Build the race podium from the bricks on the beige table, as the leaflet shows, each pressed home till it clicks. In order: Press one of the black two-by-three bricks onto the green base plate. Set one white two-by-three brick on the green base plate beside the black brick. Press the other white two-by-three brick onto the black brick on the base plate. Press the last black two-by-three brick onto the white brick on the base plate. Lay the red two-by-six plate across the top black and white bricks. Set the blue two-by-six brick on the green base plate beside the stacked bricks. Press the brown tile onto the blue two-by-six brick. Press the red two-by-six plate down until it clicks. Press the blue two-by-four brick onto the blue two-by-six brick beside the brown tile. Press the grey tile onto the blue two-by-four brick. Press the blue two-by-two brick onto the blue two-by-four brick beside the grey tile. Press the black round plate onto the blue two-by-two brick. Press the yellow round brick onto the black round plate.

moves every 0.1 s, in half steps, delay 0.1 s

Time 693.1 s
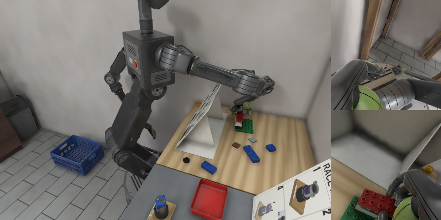C532 R594655476491597476406500534016t517524606i518566608m506545565r490543558l478541553e575586433 L452726523503562422404479480096t515512623i521394624m504394625r488393622l472396602e399625560

R499514502487502505500
R497510501492500503500
hold
hold
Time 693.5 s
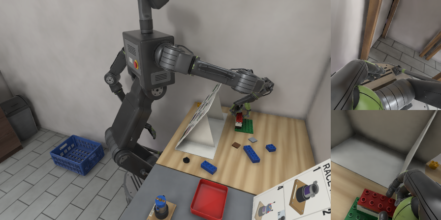C532 R594658476487593466406500535016t517524606i518566608m506545565r490543558l478541553e576588439 L452726523503562422404479480096t515512623i521394624m504394625r488393622l472396602e399625560

R500498500
R500500500
R500504500
R498508499498502499500
hold
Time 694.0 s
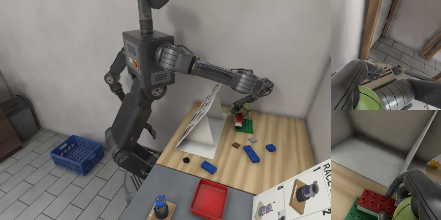C532 R594658476487593466406500535016t517524606i518566608m506545565r490543558l478541553e576588440 L452726523503562422404479480096t515512623i521394624m504394625r488393622l472396602e399625560

hold
R500508500t500503499i500494498
R500512500t500504498i500493497m500500499r500500499l501500499
Ri501492497
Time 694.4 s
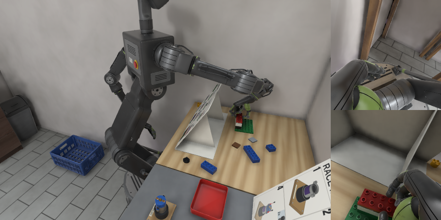C532 R594659476487593465407501536016t517524606i518567608m506545565r490543558l478541553e576588440 L452726523503562422404479480096t515512623i521394624m504394625r488393622l472396602e399625560

Rt500505498i502491497r500500498
R498504499t500506497i502491496m500500499
R498498499
Ri501492497l500501499
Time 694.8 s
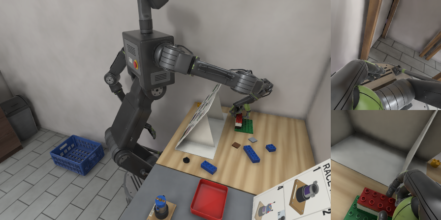C532 R594659476488593466407501535016t518524607i518566608m506545563r490543557l479541552e576589440 L452727523503562422404479480096t515512623i521394624m504394625r488393622l472396602e399625560

Rt499506497
R500498500t499503498i501494498r500501499
hold
Rt499502499i500495498
Rt500501499i500498499r500499500
Rt500499500i500501500
Rt500496500i500503500
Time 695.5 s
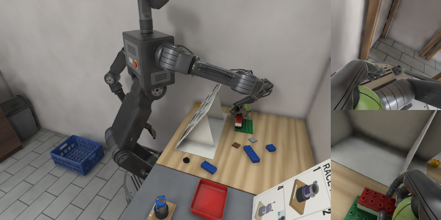C532 R594659476488593465407501536016t518525607i517567608m506545563r490543556l478542551e576588440 L452726523503562422404479480096t515512623i521394624m504394625r488393622l472396602e399625560

Rt499494501i499505500
Rt499494501i499507499m500499505r500500503l500498503
Rt499499499i499504499m500498507r500499504
Rm500498508r500498507l501498506
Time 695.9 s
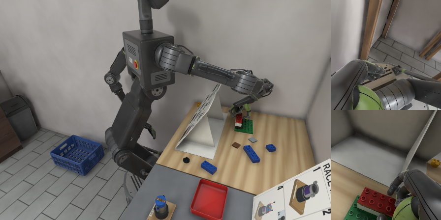C532 R594659476488593465407501536025t517519608i517573608m506544566r490542557l478541552e576588440 L452726523503562422404479480096t515512623i521394624m504394625r488393622l472396602e399625560

R498496499m500500506l500499503
R499484497504500500500t500501500m500501504r500500505
R498474495510500498500r500500503l500500502
R498478490520502496500e494480454
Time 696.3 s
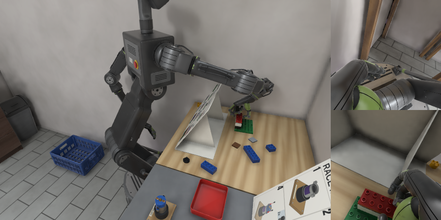C532 R594657475488594468407500536023t517520606i516574608m506544573r490541564l478540556e575588439 L452726523503562422404479480096t515512623i521394624m504394625r488393622l472396602e399625560

R495490487528502494500m500500501r500499502
R495496484532500494500l500500502
R493498483532500494500
R496498485529502495500
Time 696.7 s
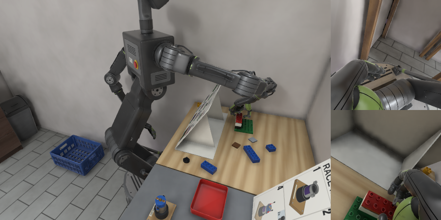C532 R593656473492599487407497536023t517520606i516574608m506544574r490540566l478539559e573585427 L452726523503562422404479480096t515512623i521394624m504394625r488393622l472396602e399625560

R497498487525502495500l501500501
R498498495515500496500
hold
hold
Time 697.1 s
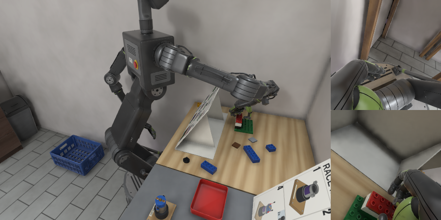C532 R593656471496600502407495536023t517521606i516574608m506544574r490540566l479539560e569584418 L452726523503562422404479480096t515512623i521394624m504394625r488393622l472396602e399625560

Rt501506500i501494500
Rt501512500i502488500
Ri502488500
Rt500508500i501489500
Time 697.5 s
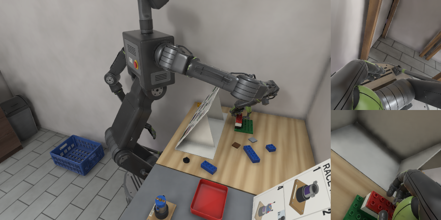C532 R593656472495600502407495536011t517528607i518566608m506544574r490540566l479539560e569584418 L452726523503562422404479480096t515512623i521394624m504394625r488393622l472396602e399625560

Ri500495500
Rt500503500i500496500
Rt500499500i500499500
Rt500497498i501495498m500500499r500501498l500500499
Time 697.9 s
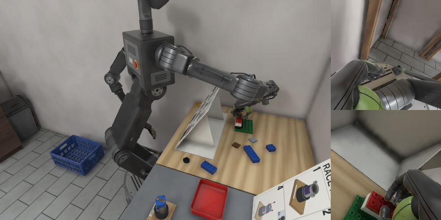C532 R593656472495600502407495536001t517534607i518558608m506544574r490540566l479539560e569584419 L452726523503562422404479480096t515512623i521394624m504394625r488393622l472396602e399625560

Rt500501500i500499500m500500501r500500499l500499500
Rt500502499i500497499m500500499r500500499l500500499
Rt500503501i500501501m500500501r500500501l500500501
Rt500500499i500499500l501500500
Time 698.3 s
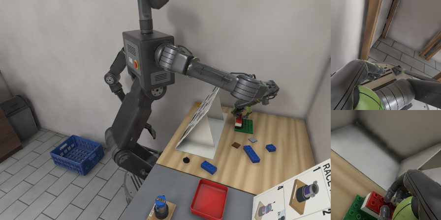C532 R593656472495600502407495536000t518535606i519556607m506543574r490540565l479539559e569584419 L452726523503562422404479480096t515512623i521394624m504394625r488393622l472396602e399625560

Rt500503498i500497498m500500498r500500499l500500499
R497506501t500502500i500501500m500501500r499500500l500499500
R497514501m500500501l500500501
R500518500r500500501l500500501
R500520500
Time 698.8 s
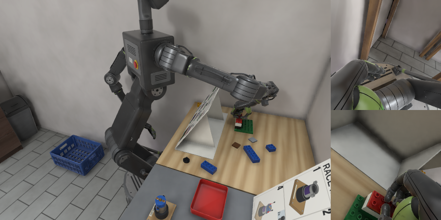C532 R592657472495600502407495536000t518537605i519556607m506544574r490540566l479539560e569585419 L452726523503562422404479480096t515512623i521394624m504394625r488393622l472396602e399625560

R499528502t500498501
R499532502t500500501i500498501m500500498r500500499l500500499
R500528500t500502500i500497500m500500497r500500497l501500497
R501524498t500505500i500495500m500500497
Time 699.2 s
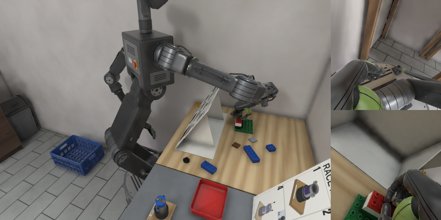C532 R592658472495600502407495536000t518538603i519555604m506543574r490540566l479539559e569586420 L452727523503562422404479480096t515512623i521394624m504394625r488393622l472396602e400625560

R503508499t501504500m500500497r500500497l501501497
R505490503m500500497r500500497l501500497
R516484526i500498501m500500497r500500497
R520486550t500496503i499505503m500499503r500500502l500500504
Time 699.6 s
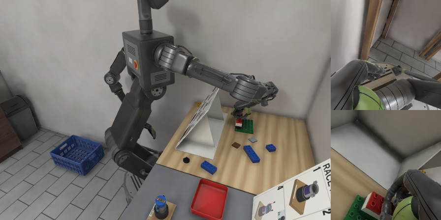C532 R593657472495600502407495536000t518541604i519552605m506543570r490540562l479539556e569586419 L452726523503562422404479480096t515512623i521394624m504394625r488393622l472396602e399625561

R513498542m500500505l499501504e517502538
R505504518
Rr500500502l500500501
Rr500500502
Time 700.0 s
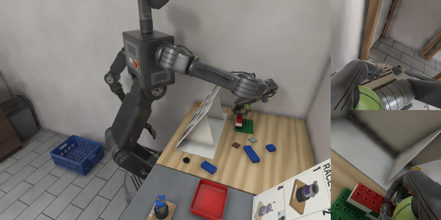C532 R595657479495600502407495536000t518538606i518557608m507543574r490540564l478540559e572586426 L452726523503562422404479480096t515512623i521394624m504394625r488393622l472396602e399625560

R500502500
R500512500t500499500
R498522499
R498528499
